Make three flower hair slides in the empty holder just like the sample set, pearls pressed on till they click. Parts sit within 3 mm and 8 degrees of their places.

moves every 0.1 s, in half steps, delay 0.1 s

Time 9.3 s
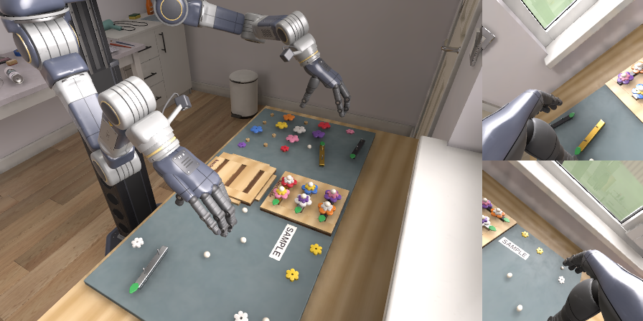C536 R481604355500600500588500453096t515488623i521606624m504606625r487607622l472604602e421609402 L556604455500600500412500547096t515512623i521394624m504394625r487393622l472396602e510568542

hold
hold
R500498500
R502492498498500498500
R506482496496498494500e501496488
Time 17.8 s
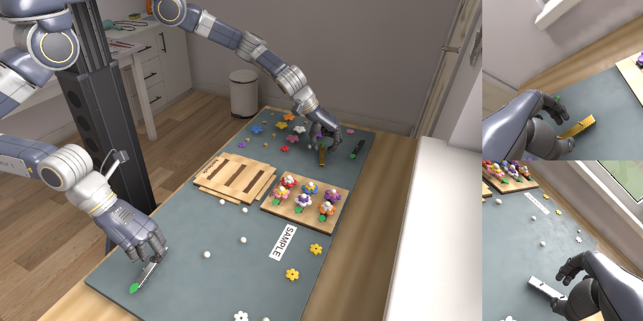C536 R448633354500600500593500462027t515526625i524568626m506568625r490540566l479539560e347582380 L560639453500600499402500521026t515473625i524433625m507433625r490460566l479461560e505583533

L498520502t500494500i500510500m500505500
L500510502t500495500m499506500
Lt500495500m499501500
Lt500498499i499503499m500502499
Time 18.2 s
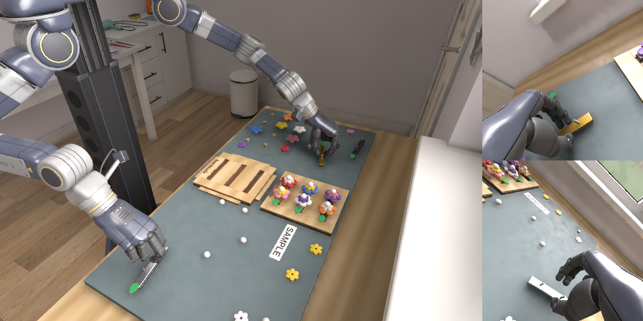C536 R448633354500600500593500462027t515526625i524568626m506568625r490540566l479539560e347582380 L561642453500600499402500521012t515467625i524441626m506440626r490460566l479461560e504584533

Lt500494498i499505499m500503498r500499499l500500498
Lr500500497l501500497
L498498502t500493498i499506499m500504499
L496486502500504500500r500500497l501499497
L490472501500508500500i499505498r500500497
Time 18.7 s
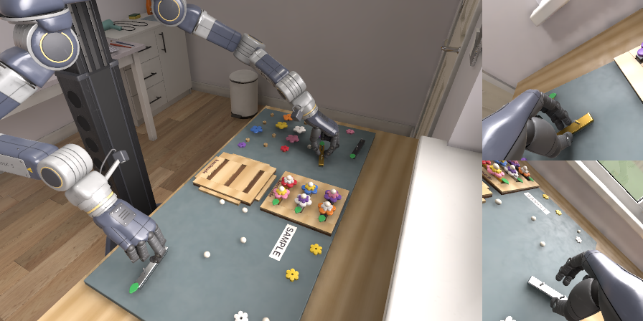C536 R448633354500600500593500462027t515526625i524568626m506568625r490540566l479539560e347582380 L560641453500600500402500522003t515463623i523445625m506444624r490460563l479461556e504584533

L478468499500524500500t500496499i500501499m500502500l500500498
L466474496502542500500t500497499i500500499m500502499r500500497l500500498e500484532
L458482493502550498500t500503502i501495501m500498501r500500505l500501505e500480536
L470492496500534500500r500499505
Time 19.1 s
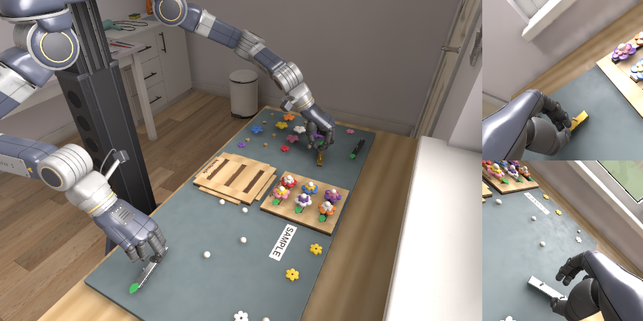C536 R448633354500600500593500462027t515526625i524568626m506568625r490540566l479539560e347582380 L554635452501600501412500547000t515460622i523446624m506446624r490460561l479460555e504581539

hold
L500498502500502500500r500500502
hold
hold
